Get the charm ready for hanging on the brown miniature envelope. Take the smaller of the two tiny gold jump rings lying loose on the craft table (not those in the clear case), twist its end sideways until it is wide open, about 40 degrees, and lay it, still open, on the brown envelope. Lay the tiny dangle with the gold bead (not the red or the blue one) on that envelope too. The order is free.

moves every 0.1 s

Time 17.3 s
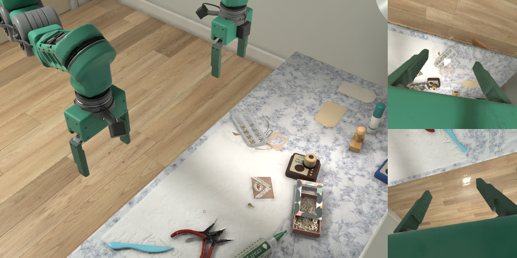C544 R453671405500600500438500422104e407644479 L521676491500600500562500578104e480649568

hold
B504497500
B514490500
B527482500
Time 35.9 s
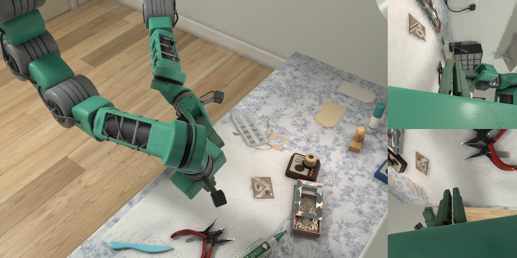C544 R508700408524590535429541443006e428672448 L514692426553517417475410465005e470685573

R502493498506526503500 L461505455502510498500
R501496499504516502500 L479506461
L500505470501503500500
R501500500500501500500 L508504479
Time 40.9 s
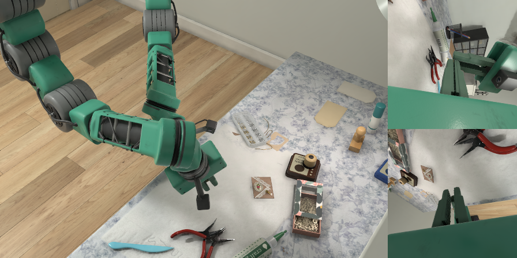C544 R508699408530589533416542465010e426675449 L507695404545518413470411466001e472685554

R500500500500500500490
hold
hold
R500500500
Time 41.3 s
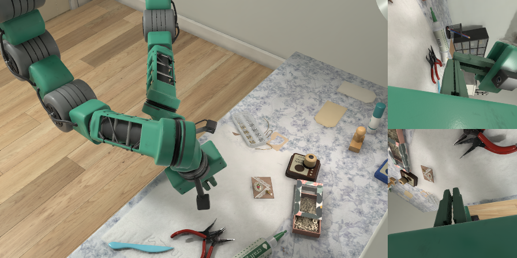C544 R508699408530589533416542465006e426675449 L506695404545518413470411466001e472685554

hold
hold
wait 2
L501500500503501494500
L501501500506502488500
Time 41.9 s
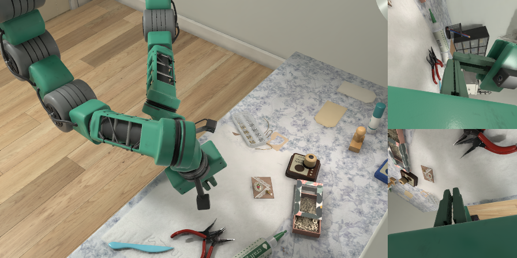C544 R509699408531589533416542465006e426675449 L507695404545518413464414464001e472685554

L501501500507503485500
L500501500508503485500
L500501500508503485500
L501501500508503486500
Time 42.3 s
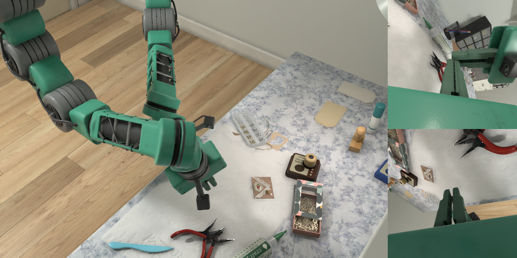C544 R508699408530589533416542465006e426675449 L507696404545517412444429457001e472684554

L501500500508503486500
L501501500508502486500
L501501500508502486500
L501501500508503485500
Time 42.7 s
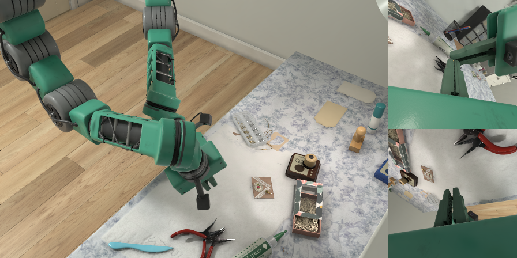C544 R508699408531589533416542465006e426675449 L507696404545518413428449452001e472682554

L501500501507503486500
L501500501507503487500
L501501500504502492500
L500501500501500497500
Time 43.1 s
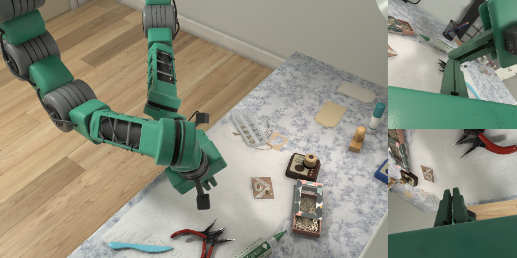C544 R509699408531589533416542465006e426675449 L507696404545517412420465452001e472681554

hold
L500500500
L501500500500500500514
L500500501500500500506
hold
